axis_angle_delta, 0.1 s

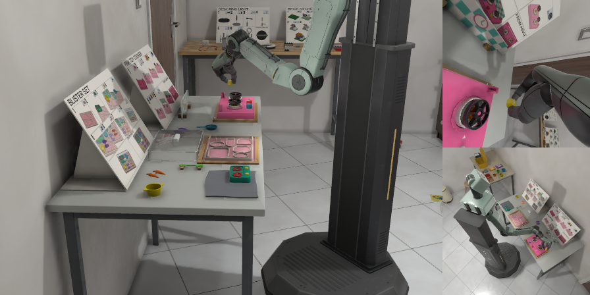R 125 -580 118, -54 -25 -80, 40 -91 1, 8, tips 20 35 148, 23 71 150, 8 54 75, -13 51 67. Base. Camera 1319 1229 601, -50 -79 -35, -84 54 -1

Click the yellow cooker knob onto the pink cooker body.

position: -1.0 2.9 0.3; rotation: 0.04 0.05 -1.00 9.0; gripper: 0.0; thumb: 0.3 2.3 -0.7; index: 0.3 -2.2 -0.9; middle: 0.0 0.0 0.1; ring: 0.0 0.0 0.0
base: 0.0 0.0 0.0
